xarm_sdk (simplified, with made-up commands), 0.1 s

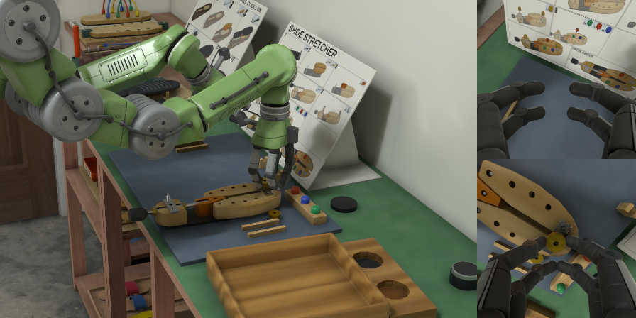R 595 -68 69, 0 0 -100, 85 53 0, 21, tips 18 -19 147, 18 18 147, -18 7 143, -18 -7 143. L 608 167 138, 61 26 -75, 40 -92 0, 28, tips 18 22 130, 18 -21 130, -18 -22 131, -18 22 131. Base. Camera -99 -1367 816, 39 82 -43, 91 -42 2
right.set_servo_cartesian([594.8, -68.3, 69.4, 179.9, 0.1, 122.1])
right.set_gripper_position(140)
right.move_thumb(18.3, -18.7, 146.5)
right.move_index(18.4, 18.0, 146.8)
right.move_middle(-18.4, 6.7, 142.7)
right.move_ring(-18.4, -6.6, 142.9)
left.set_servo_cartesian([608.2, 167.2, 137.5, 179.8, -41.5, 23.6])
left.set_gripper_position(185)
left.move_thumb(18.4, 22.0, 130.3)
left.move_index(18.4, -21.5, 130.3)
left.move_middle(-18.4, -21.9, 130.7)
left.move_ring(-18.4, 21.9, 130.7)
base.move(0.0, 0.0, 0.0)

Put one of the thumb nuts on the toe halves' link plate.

right.set_servo_cartesian([587.0, -70.5, 69.5, 180.0, 0.0, 95.0])
right.set_gripper_position(39)
right.move_thumb(18.3, -11.7, 144.5)
right.move_index(18.4, 9.0, 143.8)
right.move_middle(-18.4, 8.7, 143.7)
right.move_ring(-18.4, -8.6, 143.9)
left.set_servo_cartesian([608.2, 167.4, 137.5, 179.9, -41.5, 23.5])
left.set_gripper_position(186)
left.move_index(18.4, -21.7, 130.4)
left.move_middle(-18.4, -22.2, 130.8)
left.move_ring(-18.4, 21.5, 130.8)
base.move(0.0, -0.1, 0.0)
